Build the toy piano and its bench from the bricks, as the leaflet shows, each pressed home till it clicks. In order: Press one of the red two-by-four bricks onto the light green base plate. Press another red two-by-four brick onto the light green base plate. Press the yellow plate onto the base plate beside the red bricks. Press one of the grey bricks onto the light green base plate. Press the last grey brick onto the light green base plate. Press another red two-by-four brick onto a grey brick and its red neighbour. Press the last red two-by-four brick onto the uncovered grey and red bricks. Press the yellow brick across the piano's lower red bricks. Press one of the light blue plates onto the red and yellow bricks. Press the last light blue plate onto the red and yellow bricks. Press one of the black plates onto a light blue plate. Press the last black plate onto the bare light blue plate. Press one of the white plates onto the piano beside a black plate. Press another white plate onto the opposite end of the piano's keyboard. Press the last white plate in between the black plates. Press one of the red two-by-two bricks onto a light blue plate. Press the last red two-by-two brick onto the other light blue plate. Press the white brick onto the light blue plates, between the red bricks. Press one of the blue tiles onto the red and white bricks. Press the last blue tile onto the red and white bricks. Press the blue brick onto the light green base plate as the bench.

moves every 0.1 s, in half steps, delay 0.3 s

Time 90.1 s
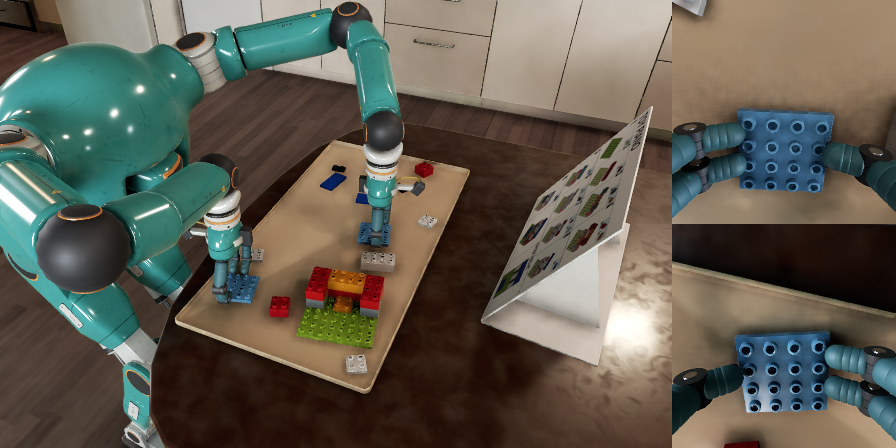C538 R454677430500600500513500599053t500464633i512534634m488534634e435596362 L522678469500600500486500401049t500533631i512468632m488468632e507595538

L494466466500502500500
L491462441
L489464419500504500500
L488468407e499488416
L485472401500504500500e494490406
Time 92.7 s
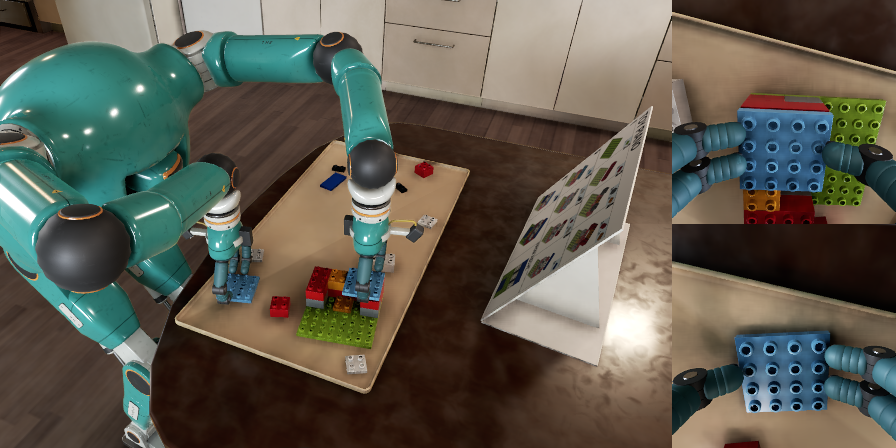C538 R454677430500600500513500599053t500464633i512534634m488534634e435596362 L515666420501600498479499402048t500534631i512468632m488468632e502595494

L500542502496500502500
L500542502
L500538500t500482494
hold
hold
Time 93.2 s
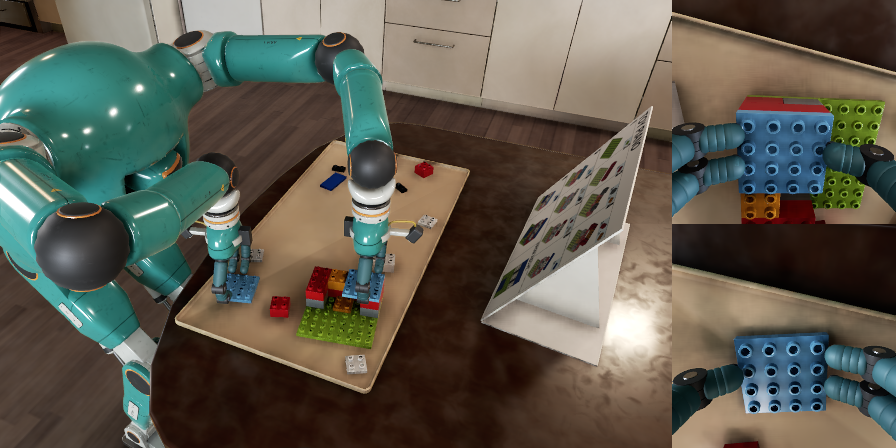C538 R454676431500600500513500599053t500464633i512534634m488534634e435596362 L515667420501600494479494402049t500534630i512468630m488468629e503596497

Rt500506497i500495497m500495497 L500520500506500501500t500491498i500507499m500507500
L500504500508500501500t500500501i500501500m500501500
R502502498 L500500500506500499500t500502502i500499502m500499502
R500502500t500499500i500500501m500500501 L500498500t500503504i500497504m500497504
R500504500t500502500i500498500m500498500 Lt500504506i500497505m500497505
R500506500t500506499i500496499m500495499 L500496500i500497504m500497504
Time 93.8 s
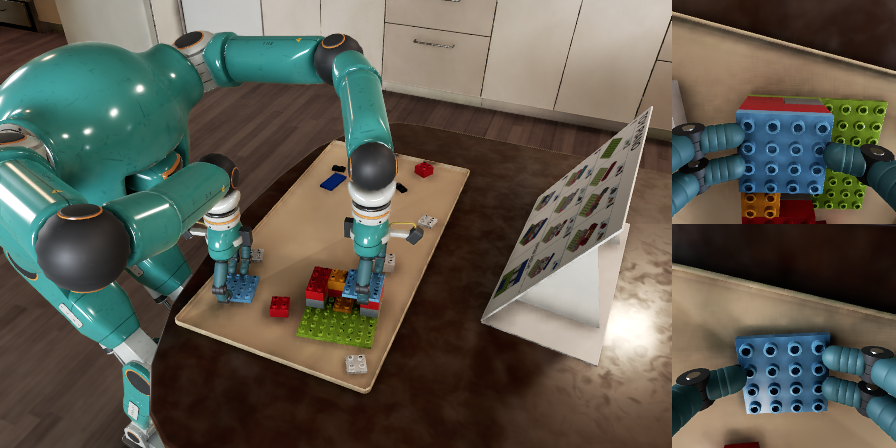C538 R454677430500600500513500599048t500467631i512532632m488532632e435596361 L515667420500600498479498402049t500534630i512467630m488467630e502596494

R500504500i500495499 L500490500t500501501i500498503m500497504
R500500500t500507498i500495498m500494498 L500480504
R500496500 L497476525t500499499e505474528
R502488500 L493480549i500500501
R514476498 L492490573500502502500
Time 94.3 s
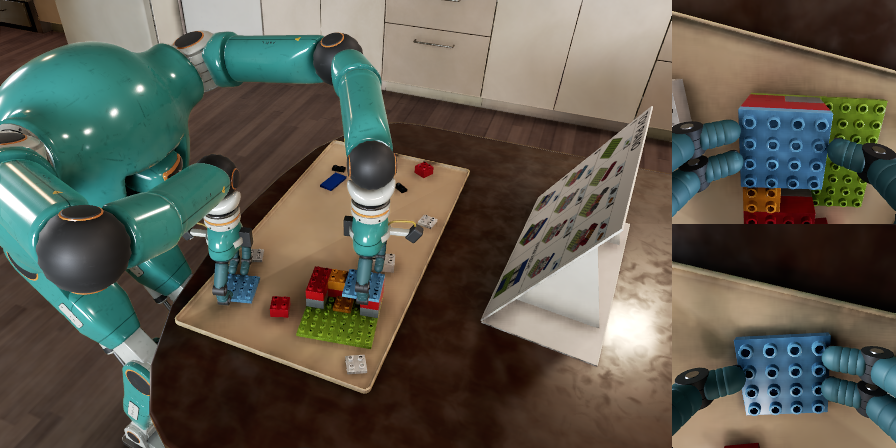C538 R454677430500600500513500599049t500466631i512532632m488532632e435597362 L515666420501600498479499402057t500538636i512463636m488464635e502595494

R530468497500502500500 L492498587t500501501
R548464495e501476508 L488504594502502500500
R564462493500504502500e505480509 L489508596502502500500
R578464491e512486515 L489508596
R583468491500504500500e516490518 L489510596500502502500
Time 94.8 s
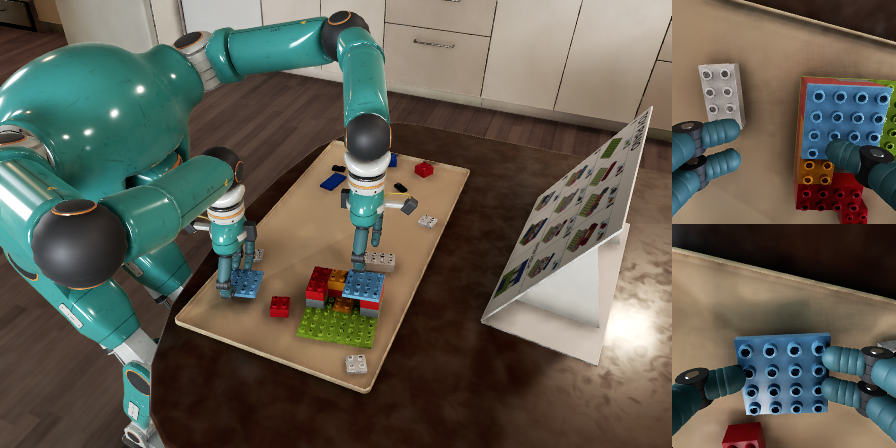C538 R458671430500600500513500599049t500466631i512532632m488532632e435593362 L513662438501600498478498402057t500537636i512463637m488463637e506589515

R587472488500506498500e521494524 L489510598502504502500
R583480491500506500500 L489510596
R575490490500504500500 L489510596
R564498493500504498500 L491510596500502502500
R548502495 L489510596
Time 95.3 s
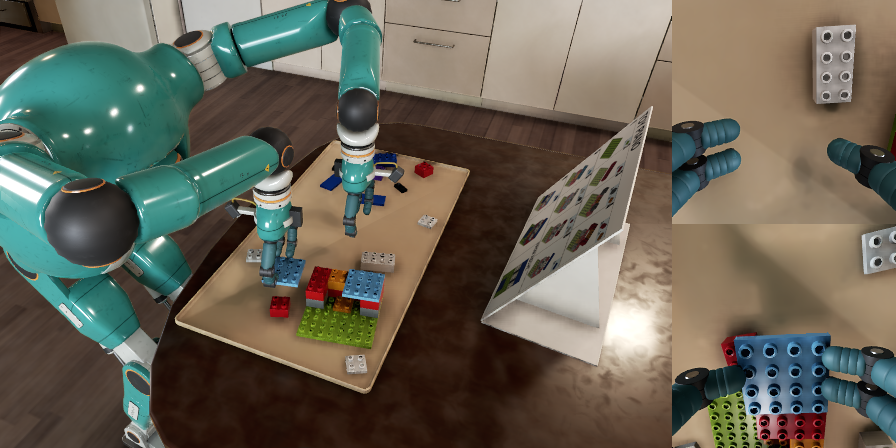C538 R478663428500600500517500599049t500466631i512532632m488532632e438590366 L510664462501600499476499403058t500538636i512463637m488463637e506587536

R532500496500502500500 L489510596502502500500
R518500496 L489508598502502500500
R506500499 L487508596502502502500
L489510596
L489510596502502500500
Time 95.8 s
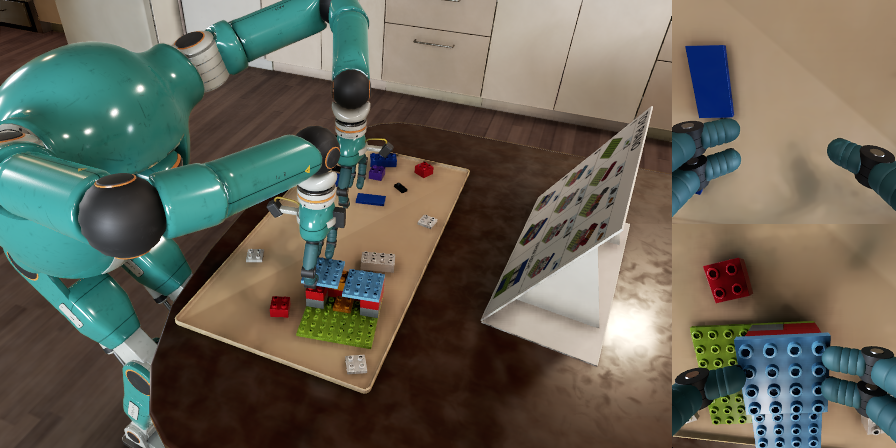C538 R494662426499600500520500598049t500466631i512532632m488532632e443593372 L507666489501600499475499403058t500538636i512463637m488463637e498589562

L489510596
L488508590500502502500
L491506578500502502500
L491506567
L493506549502502500500
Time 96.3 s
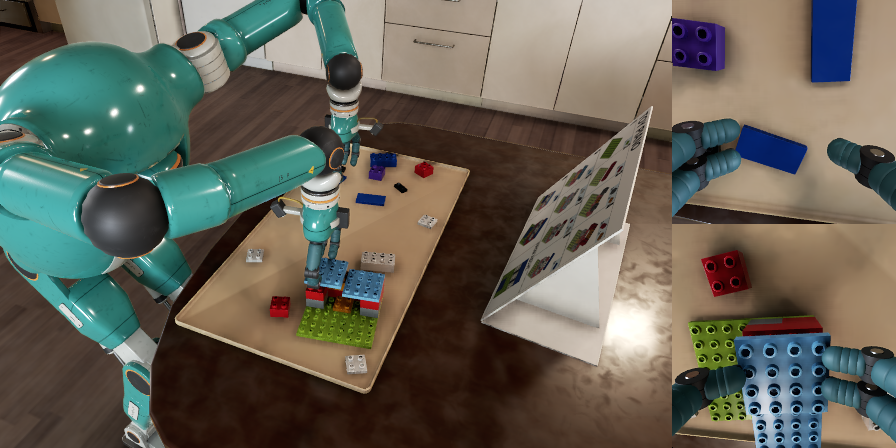C538 R495662425500600500521500598049t500466631i512532632m488532632e444593372 L503669518501600500473500404058t500538636i512463637m488463637e477591588

L496504533
L500502516e487508510
L501500506
hold
hold
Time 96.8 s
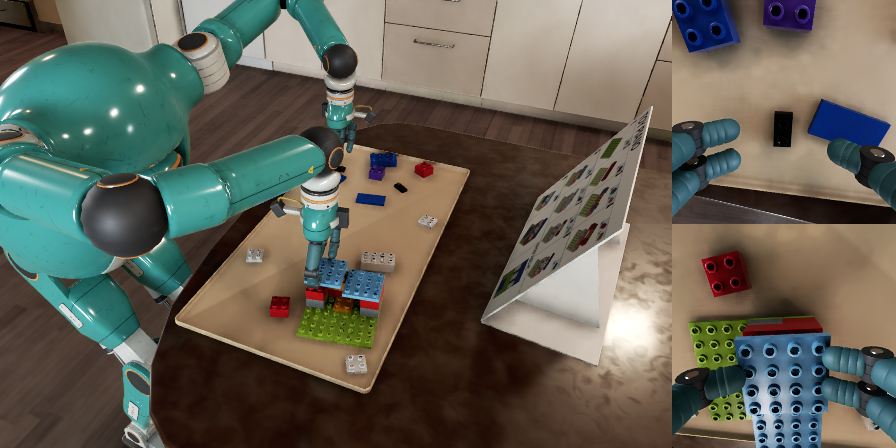C538 R495662425500600500521500598049t500466631i512532632m488532632e444593372 L502670532500600500471500404058t500538636i512463637m488463637e466592596

R500504500498500498500 Lt500498498i500504495m500505495
R500508500 Lt500488494i500512494m500512494
R500510500498502498500 Lt500488494i500512495m500512495
R500512500 Li500510497m500510497
R502508500 Li500510499m500511499
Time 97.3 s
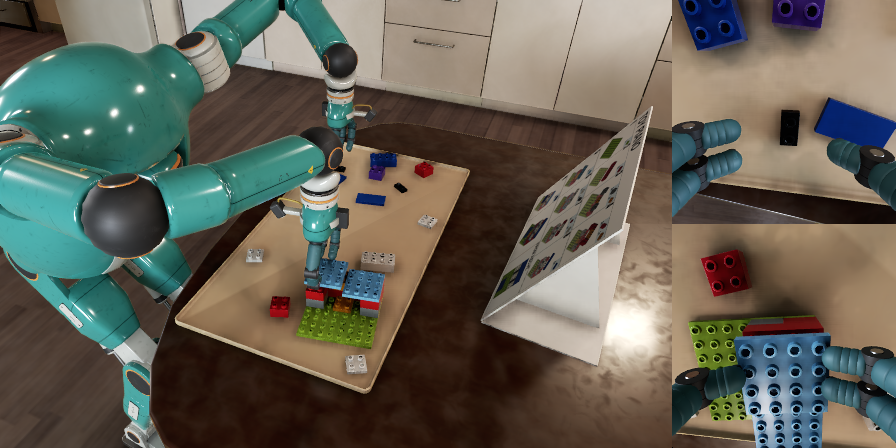C538 R495663425501600499521501598049t500466631i512532632m488532632e444593372 L502670533500600500471500404050t500535634i512467634m488468633e466592596

R502506500 Lt500498499i500513499m500513499
Lt500497500
R500504498 Lt500491500i500505500m500505500
R500504498e500494502 Lt500498500i500500499m500500499
R500504500 Lt500497499i500501499m500501499
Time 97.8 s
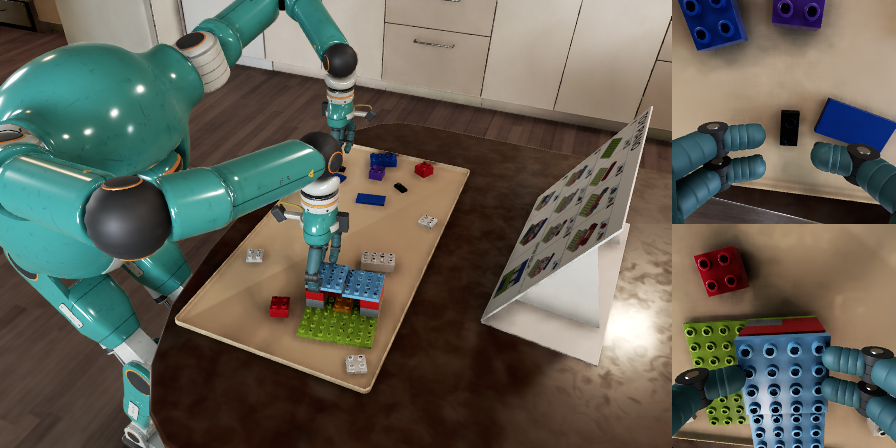C538 R495665426501600499521501598049t500466631i512532632m488532632e444594372 L502670533500600500471500404023t500525629i512484631m488485630e466592596

Lt500496500i500502500m500501500
R500502500 Lt500495500
Ri500496500 Lt500494500m500501501
Lt500499500
R500504500t500510497i500494499m500493497 Lt500497500
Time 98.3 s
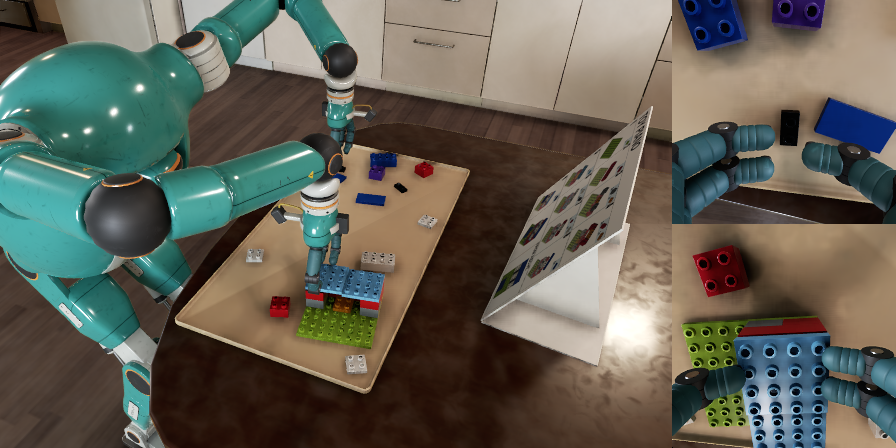C538 R495665425501600499521501598049t500466631i512532631m488532632e444594373 L502670533500600500471500404014t500518629i512487630m488487630e466592596

R500516500498500500500t500515494i500490497m500488495 L498506496t500498499i500502499m500502499
R500526502494500501500t500518492i500487496m500486494 L495514492t500498500i500499500m500501500
R500534500494500503500 L495526494i500499500m500500501
R500542500494500503500t500519493i500487496m500486496 L500534498i500499500m500499500
R500540498 L502528500
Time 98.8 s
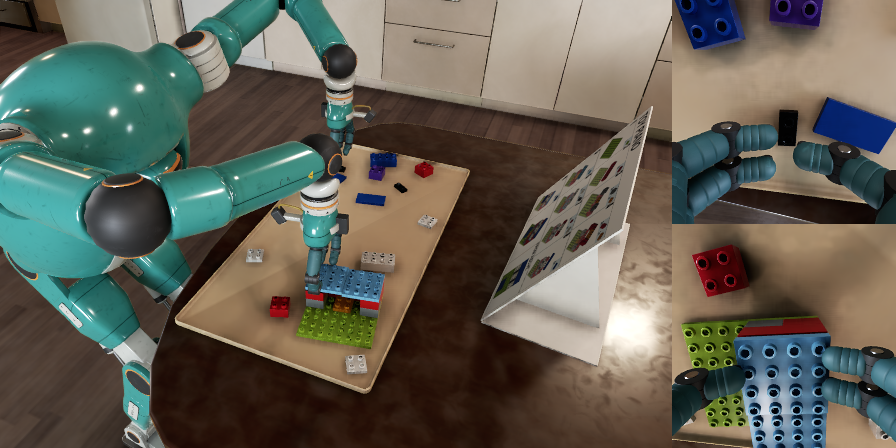C538 R495666425502600497521503598049t500466631i512532631m488532631e445594373 L501671532500600500471500404009t500514629i512488630m488488630e467591595

R500536498m500487497 L504520500
L504510500
hold
hold
hold
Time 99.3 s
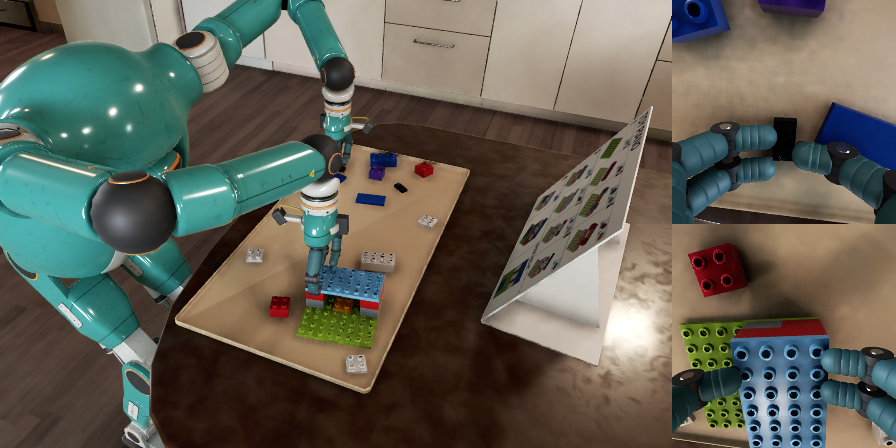C538 R495667426502600495522505598050t500464630i512531629m488531629e446594374 L500677532500600500471500404009t500514629i512487630m488487630e469592594

hold
L506502497
hold
L506502499
hold
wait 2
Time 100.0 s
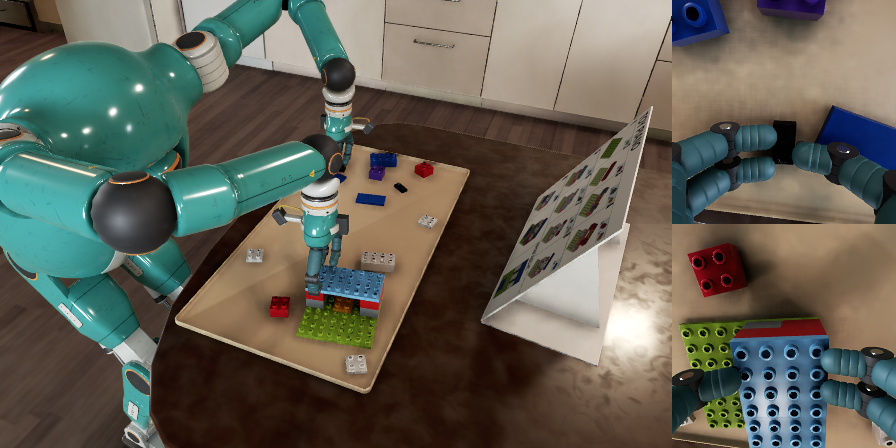C538 R495667426502600495522505598050t500464630i512531629m488531629e446594374 L501677532500600500471500404009t500514629i512487630m488487630e470592594

R500542496
R500546496
R500546496
L504502498
hold
hold
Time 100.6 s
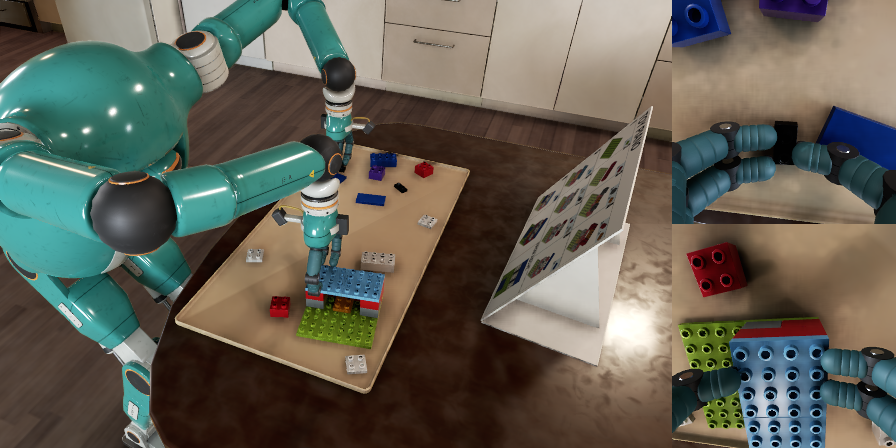C538 R495667426502600495522505598050t500464629i512530628m488531629e446595374 L501677532500600500471500404009t500514629i512487630m488487630e470592594

R500524496504500504500t500516497i500491500m500491499 L504504498t500496500i500504500m500504500
R499506494508500503500t500505499i500497500m500497500 L504506500t500495500m500505500
R500502496t500499501i500500501m500500501 L502504500t500495500i500505500
R500502498t500496503i500501502m500501502 L500502500t500499500i500505500m500499500
R500500500t500495505i500502505m500502504 Lt500500499i500501499m500501499
R500496498m500503505 L500500500t500498498i500502498m500503498
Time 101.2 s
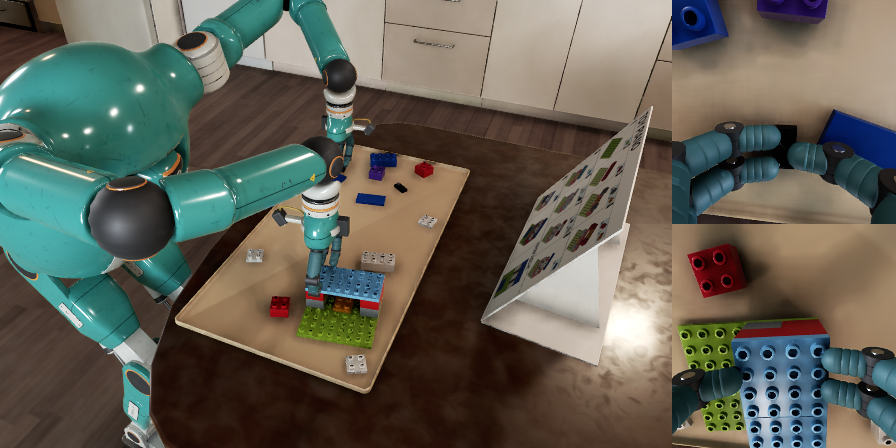C538 R495667426501600498521501598050t500465629i512532629m488532630e445595373 L501678531500600500471500404004t500511630i512490631m488490631e470592594

R500490498t500497503i500502504 L500494500
R496482498i500502503m500503503 L500486498500502500500t500497498i500502499
R481476492500496498500t500500501m500502502 L500474484500506500500
R462478480500494500500t500502501i500502502e468476469 L498466466500512500500
R442490470502492500500m500501501 L499470438500522500500i500503499
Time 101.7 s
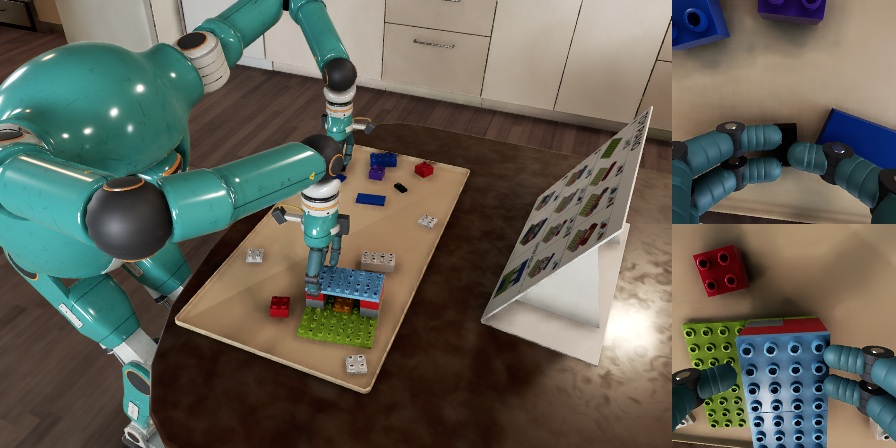C538 R495664425500600498521501598058t500459635i512534635m488535635e444594372 L501676531500600500471500404003t500511629i512490630m488491630e469592594

R430504466502492500500 L499482416500532500500
R423514460500490502500i500501501 L499488405500536500500
R421518461500490502500 L497490404500538502500
R421518461500490502500t500501500 L497490404500538500500e569486416
R419518461500490502500 L499490401500536500500
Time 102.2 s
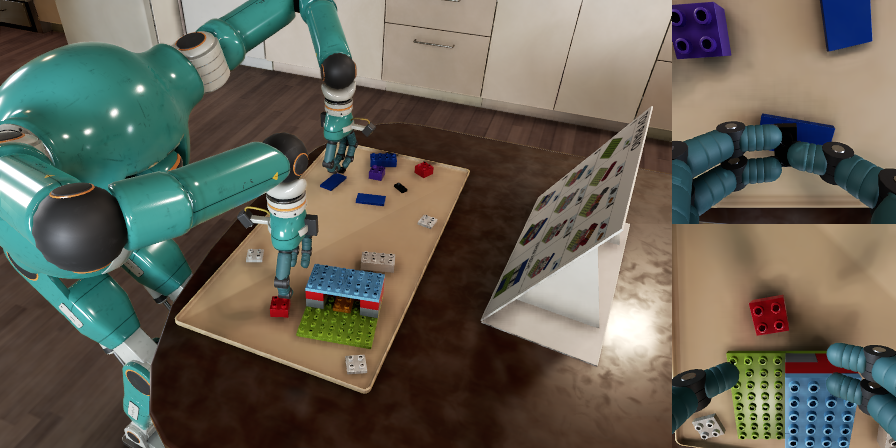C538 R479663417501600499514501599058t500461636i512536637m488537637e432591360 L501670513500600500450500414003t500511629i512490631m488491630e483591583

R421518461500490502500e433498461 L499490401500536500500
R427518462500490502500 L497490404500536500500
R436516467500492502500 L497490406498536500500
R447514474500494502500 L499490405498536500500
R460510480500494500500 L499490403500538500500
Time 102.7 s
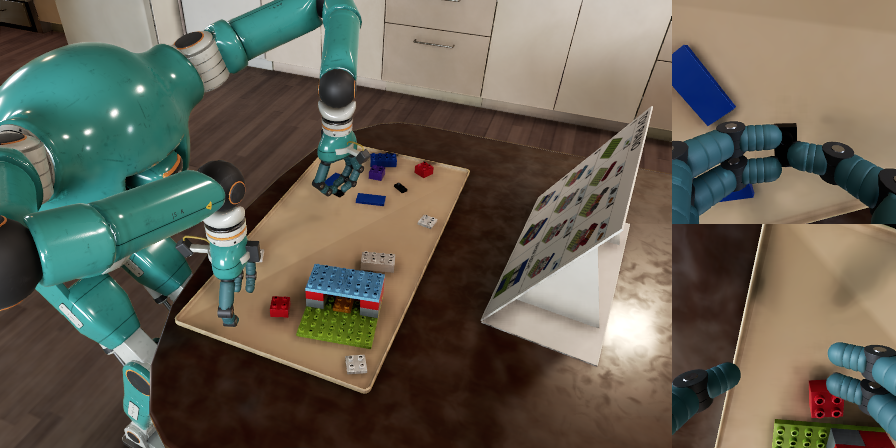C538 R457667407501600500504500600058t500462636i512537637m488537637e413591348 L500667486500600501422500437003t500511629i512490631m488491630e500588558

R472506487 L497490402500538500500e519494401
R487502493 L497490404498536500500
L499490403498536500500
R500502500 L499492403500538500500
L497490402500538500500
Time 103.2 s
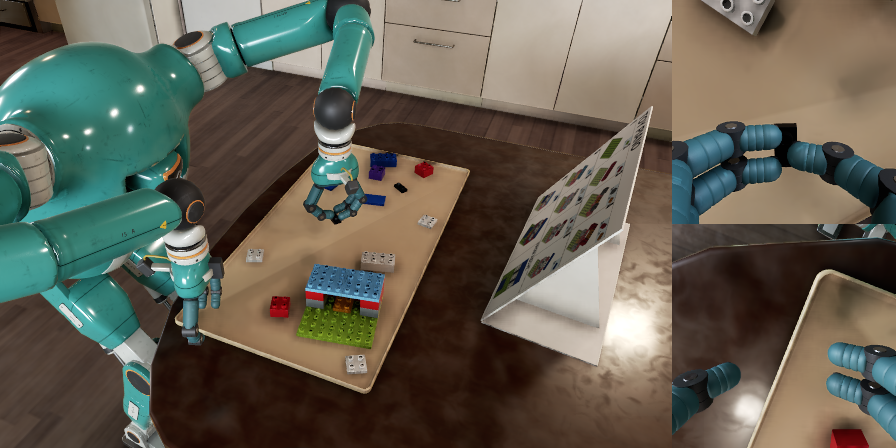C538 R447670402501600500500500600058t500462636i512537637m488537637e403592344 L499664460500600500405500468003t500511629i512490631m488491630e506587532

L497490404500536498500
L497492406498536498500e484506409
L499498416498532500500
L498500426498528500500
L500502444500522500500
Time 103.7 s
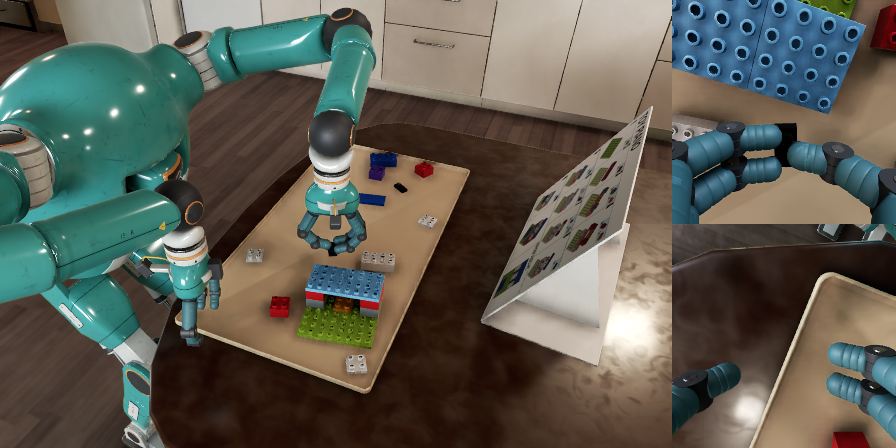C538 R447670402500600500500500600058t500462636i512537637m488537637e403593344 L499662433500600501400500503003t500511629i512490631m488491630e505590506

L500506464500514498500
L500504482498508498500
hold
hold
hold
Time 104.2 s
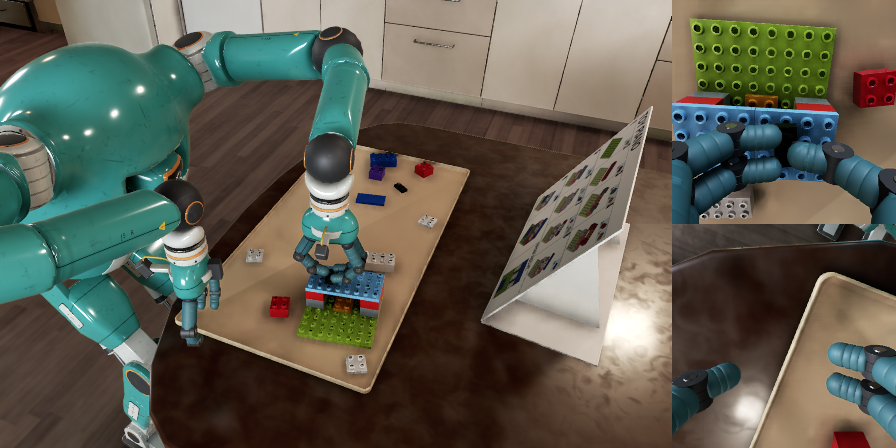C538 R447670402500600500500500600058t500462636i512537637m488537637e403593344 L499662419500600500402500521003t500511629i512490631m488491630e501593494

L500502500
hold
L496502500
Lt500497499i500504498m500501500
hold
hold
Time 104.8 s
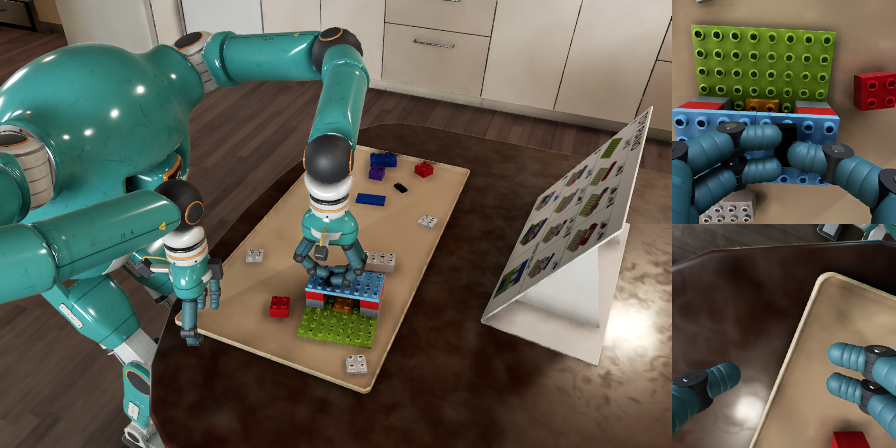C538 R447670402500600500500500600058t500462636i512537637m488537637e403593344 L498663419500600500402500521003t500511629i512490631m488491630e501593494

Rt500507495i500492493m500492494 L502504500500508502500
Rt500512494i500488493m500488494 L502508500500516502500
Ri500489495m500489495 L502510500500512502500
Rt500507497i500491498m500491498 L502508498t500498499i500503498
L500506498
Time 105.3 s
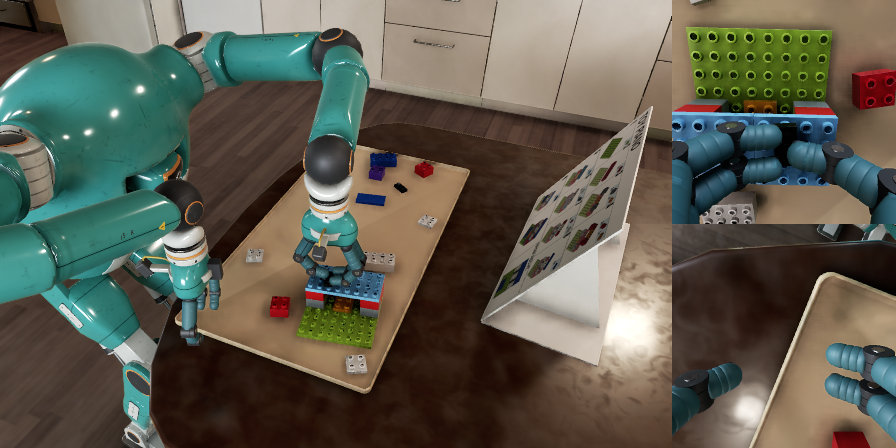C538 R447670402500600500500500600046t500467632i512531633m488530633e403593344 L498663419499600500404499527003t500511630i512490631m488491630e501594494

Rt500502500i500495500m500495500 L500506500
Rt500505500i500497500
Rt500506499i500500499m500500499
Rt500502500i500499500m500499500 Lt500498498
Rt500499500i500498500m500498500 Lt500497498
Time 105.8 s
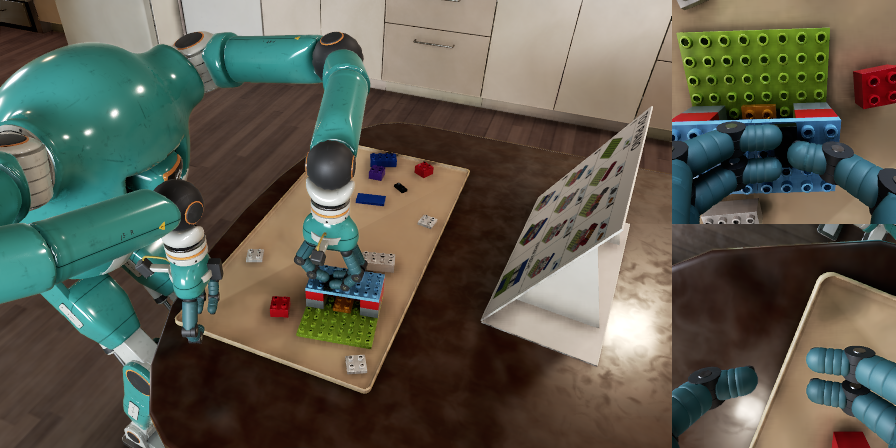C538 R447670402500600500500500600029t500475630i512521631m488521631e403593344 L498665419499600500404499529003t500511630i512491630m488492630e501595494

Rt500500501i500499500m500499500 L500504500
Rt500501499i500499499m500499499 L500508500
Rt500501500i500501500m500501500 L500514500
Ri500501500 L500516500
Ri500500501 L500516500
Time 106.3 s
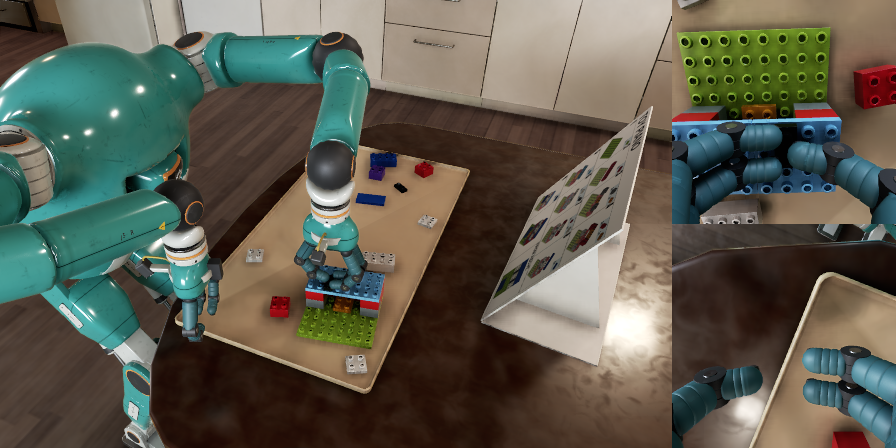C538 R447670402500600500500500600024t500478630i512520630m488520630e403593344 L498665419499600500404499529003t500511629i512490630m488492630e501595494

hold
L500516500500500500500
hold
hold
L500510500t500499500i500502500
L500504500t500500501i500501500m500501500
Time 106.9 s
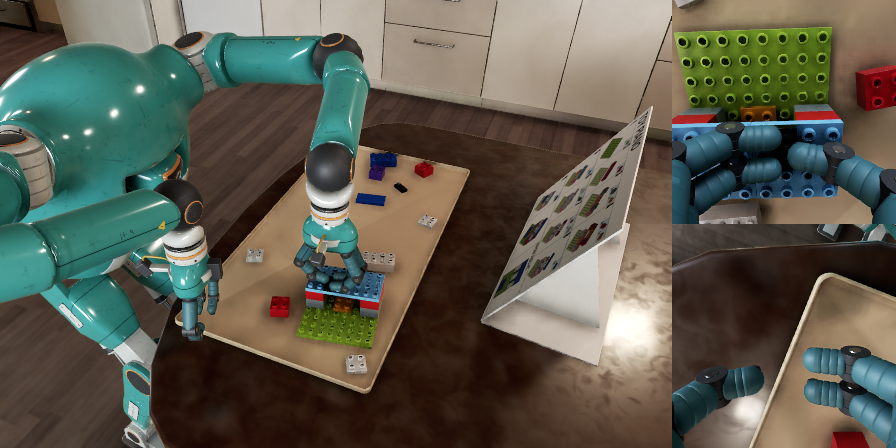C538 R447670402500600500500500600025t500478629i512520631m488520630e403593344 L498666419499600499404500529003t500511628i512490630m488491629e501596494

L500502500t500502500i500498500m500498500
L500502500t500503500i500497500m500497500
L500500500t500503500
L500496500
L500486500t500502500i500498500
L502480504t500501500m500498500
L511484527500494500500t500501501i500499501m500497501
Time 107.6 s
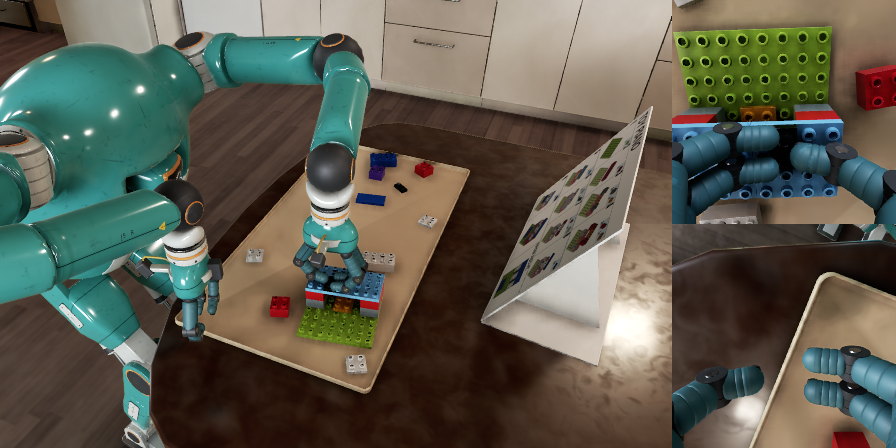C538 R447670402500600500500500600025t500478629i512520631m488520631e403593344 L498666419499600499404499529008t500514628i512488630m488489629e501596494

L522492554500486500500i500499501
L531502577500480500500e522488574
L536508591500476500500e520484586
R500500500 L539510594500476500500
L539510596502474500500
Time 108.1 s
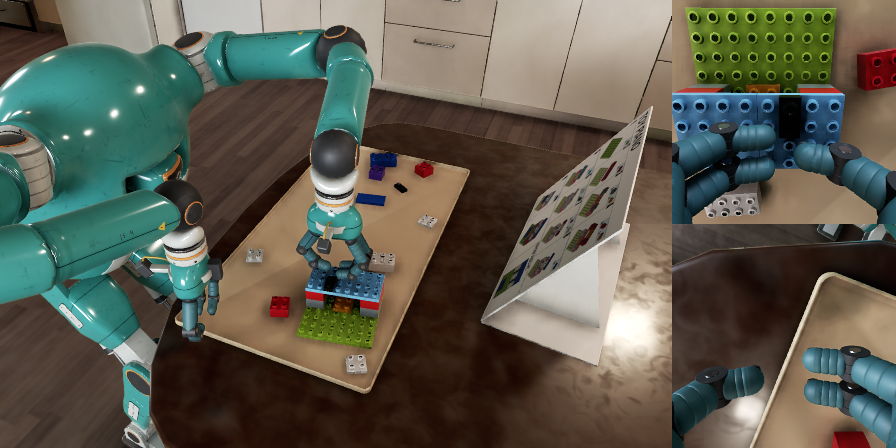C538 R447670402500600500500500600025t500478629i512520631m488520631e403592344 L502663427499600499402500522012t500515629i512486630m488486630e505593505

L541508596502474500500
L539510598500476502500
L539508598500476500500
L539508596502474500500e489498584
L539510594502474500500e485496578
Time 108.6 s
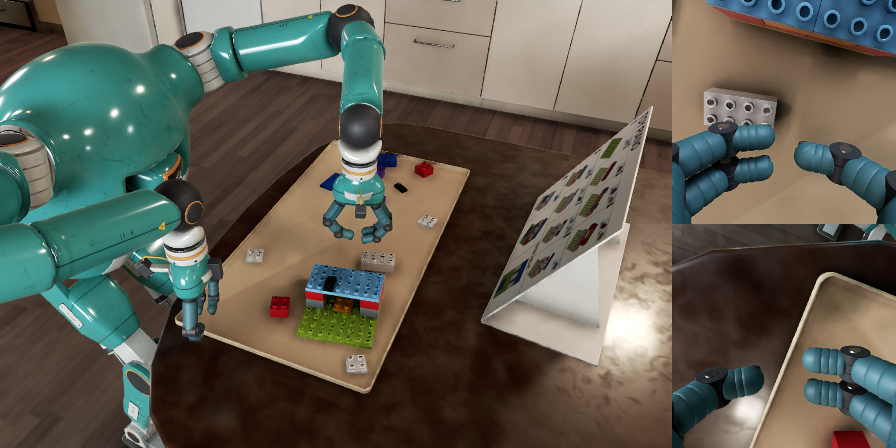C538 R447670402500600500500500600025t500478629i512520631m488520631e403592344 L513665454500600499400500498012t500515629i512486630m488486630e507592530

L539510594500474500500e481500579
L541510596500474500500e477502579
L539510598502474500500e474500571
L539508596502476500500
L539508592500476500500
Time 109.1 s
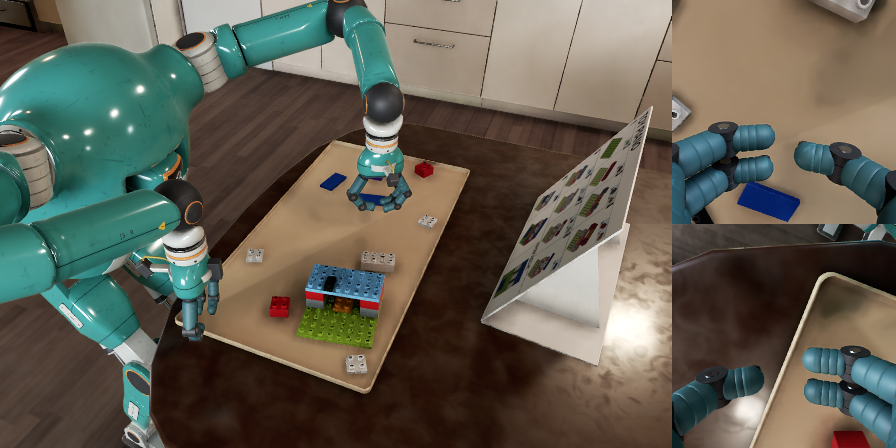C538 R447670402500600500500500600025t500478629i512520631m488520631e403592344 L523667477500600499403500476012t500515629i512486630m488486630e504592549

L534508585500478500500
L528508571502482500500
L522506550502486500500
L516502534500490500500
L508500517
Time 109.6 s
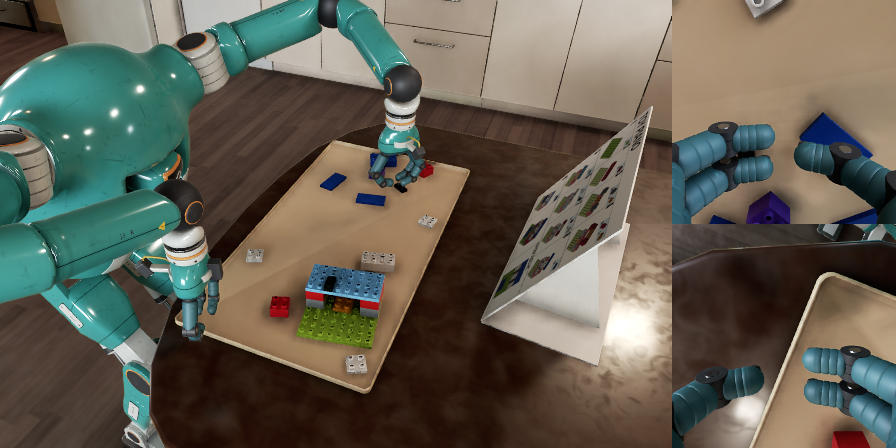C538 R447670402500600500500500600025t500478629i512520631m488520631e403592344 L534670505500600499412500453012t500515629i512486630m488486630e496593569

L503500506
hold
hold
hold
hold
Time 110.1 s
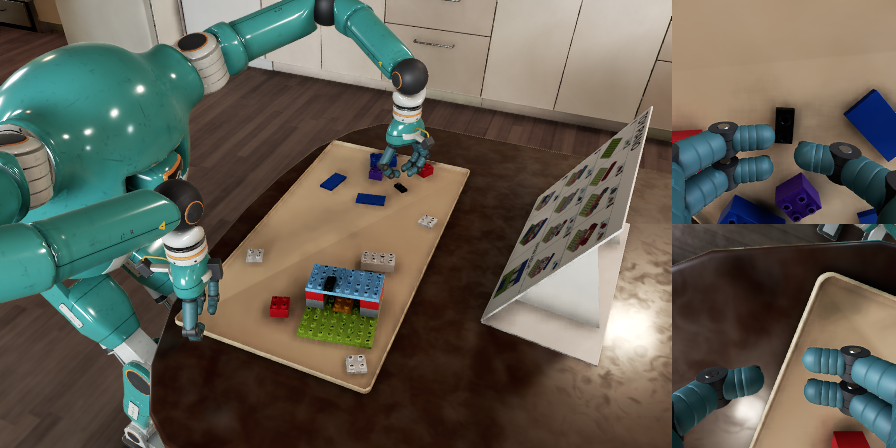C538 R447670402500600500500500600025t500478629i512520631m488520631e403592344 L537670512500600500415500448012t500515629i512486630m488486630e494593571

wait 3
L500522500t500498500i500501500m500501500
L500542498t500496498i500503499m500502499
L500538500t500498500i500501500m500501500
L500520500t500497498i500503499m500503499
L500508500t500501501i500500501m500501501
hold
hold
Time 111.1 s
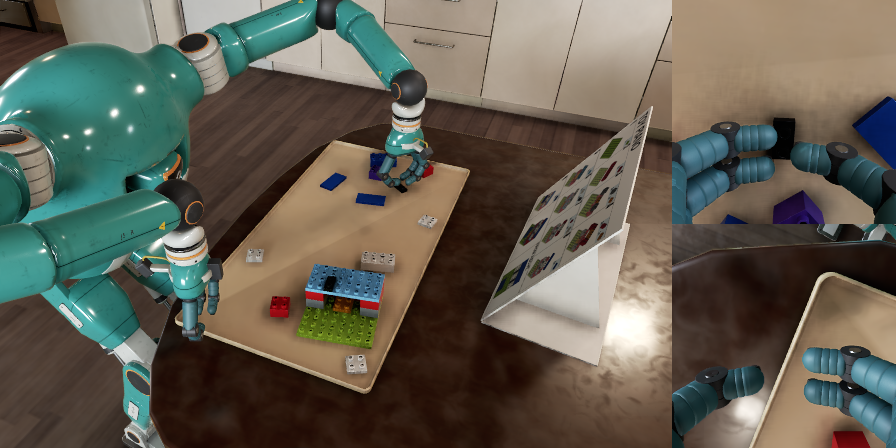C538 R447670402500600500500500600025t500478629i512520631m488520631e403592344 L537677512500600500415500448008t500513629i512488630m488487630e495596570

hold
L500502500t500495500i500505500m500505500
L500504500
L500504500i500505500m500505500
Lt500500499i500501499m500501499
Lt500498498i500502498m500502498
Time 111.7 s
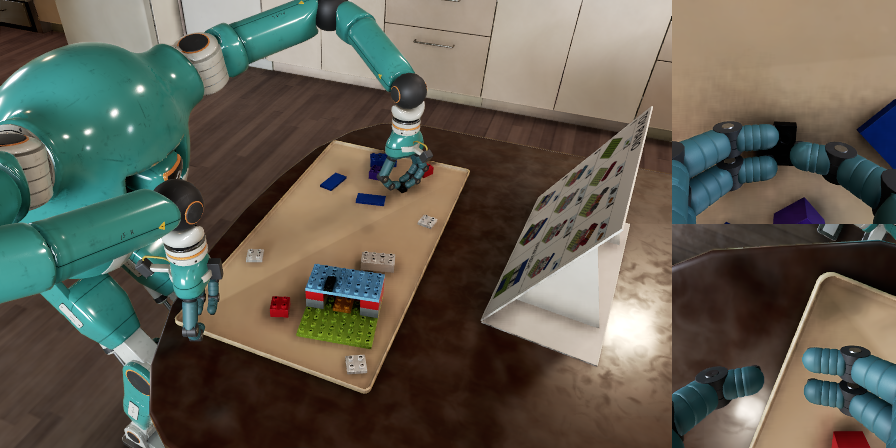C538 R447670402500600500500500600025t500478629i512520631m488520631e403592344 L537678512500600500415500448003t500511630i512490631m488490631e495596570

L498500500t500497497i500503498m500503498
L498494500
L500484498t500497498m500502499e498486498
L496474486500504500500i500502499e501488494
L492466469500508500500e506488485
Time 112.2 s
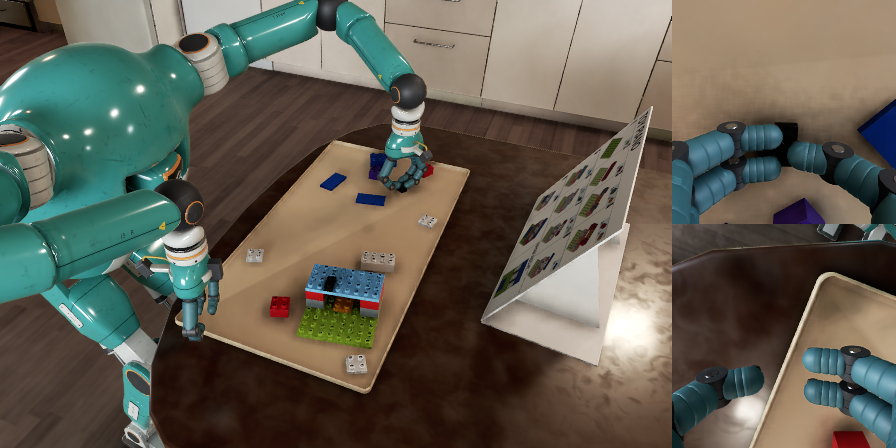C538 R447670402500600500500500600025t500478629i512520631m488520631e403592344 L537678512500600500415500448003t500511629i512491631m488491630e495596570

L486472447502512500500
L480478428500516500500
L476484414500520500500
L476486408500520500500
L473486406500522500500
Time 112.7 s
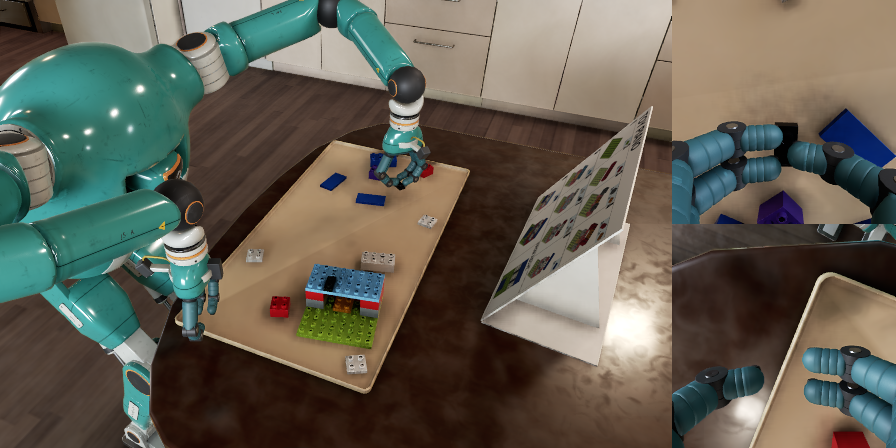C538 R447670402500600500500500600025t500478629i512520631m488520631e403592344 L534671501500600500410500455003t500511630i512491631m488491630e498593564

L474486408500522500500e524494429
L473488406500522500500e522492423
L475488406500520500500e517494422
L475488406498522500500
L474488408500522500500
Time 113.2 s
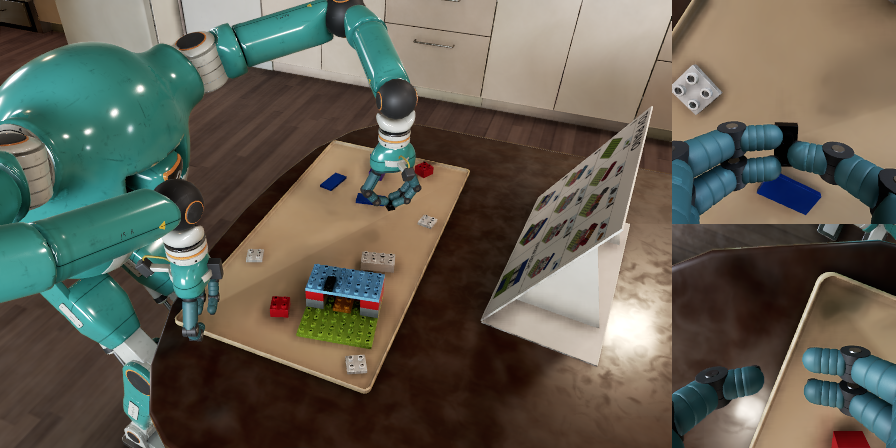C538 R447670402500600500500500600025t500478629i512520631m488520631e403592344 L526667475500600500403500475003t500511629i512491631m488491630e505592545

L473486406500522500500
L473488404498520500500
L473488406498520500500m500501500
L474488408500522500500e488496413
L476490408500522500500
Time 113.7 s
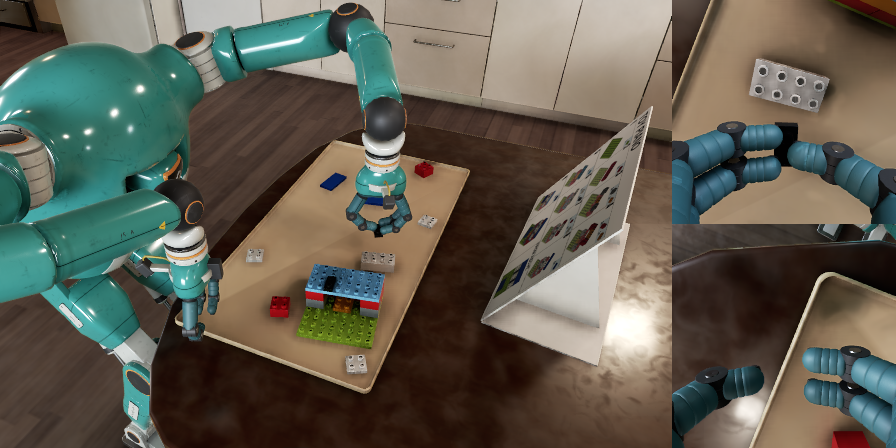C538 R447670402500600500500500600025t500478629i512520631m488520631e403592344 L519664449500600500400500495003t500511629i512491631m488491630e508592522

L476492410500520498500
L477498422500518498500
L483502436498514500500
L489502453498510500500
L490504469500508500500
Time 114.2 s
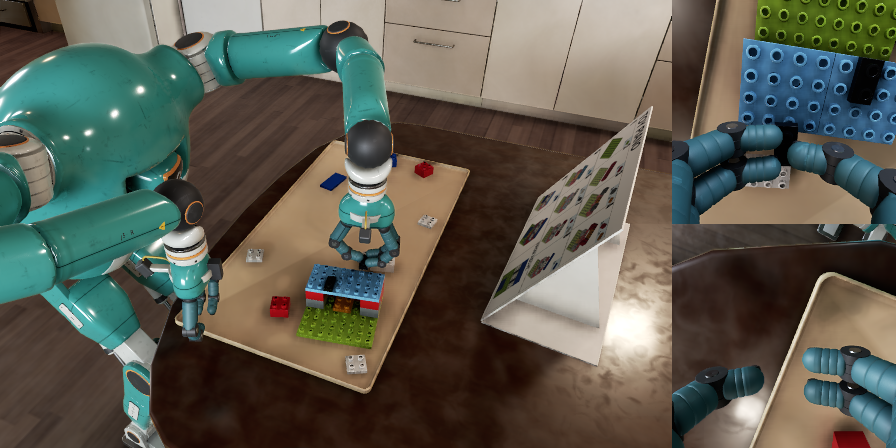C538 R447670402500600500500500600025t500478629i512520631m488520631e403593344 L512661425500600501401500515003t500511629i512491631m488491631e503594498

L494504483
hold
hold
hold
hold
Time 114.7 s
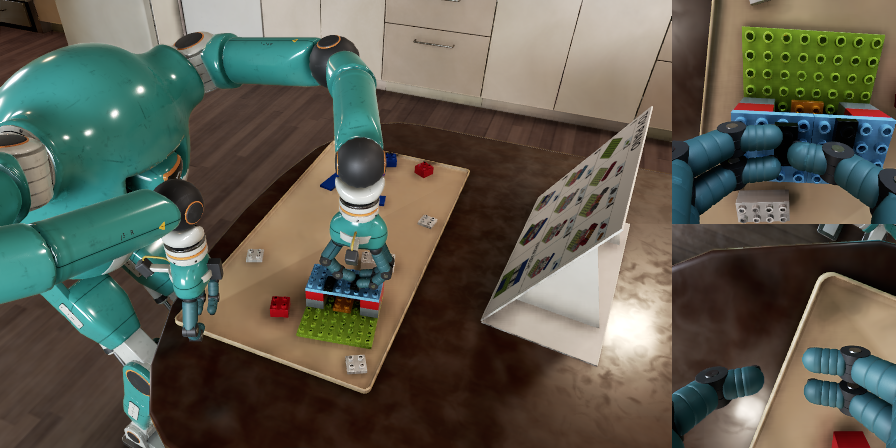C538 R447670402500600500500500600025t500478629i512520631m488520631e403593344 L510662417500600500402500520003t500511629i512491631m488491631e500596491

L502506500498502500500
L504510500498504500500
L504510500
L500508500
L500508500
